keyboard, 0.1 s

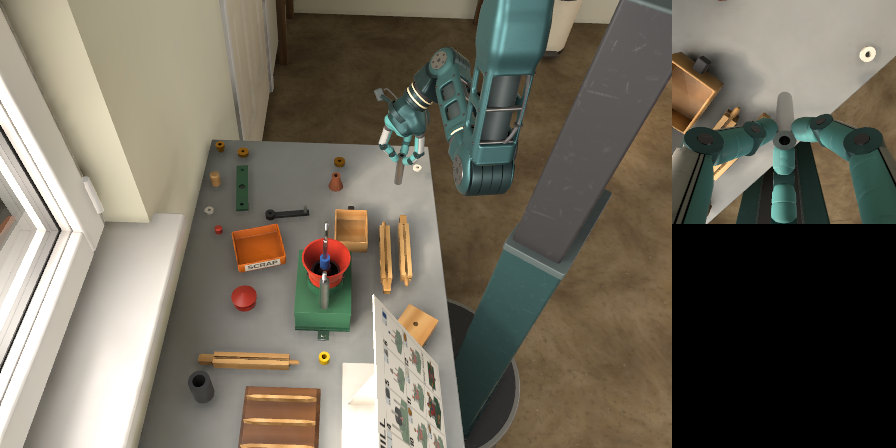R 175 882 922, 1 100 0, 98 -1 17, 13, tips 0 -15 152, 14 8 152, -12 7 152. Base. Camera 1042, 2 78 63, 100 -3 0

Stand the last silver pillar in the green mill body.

> a18 r12 s10 q4 x13
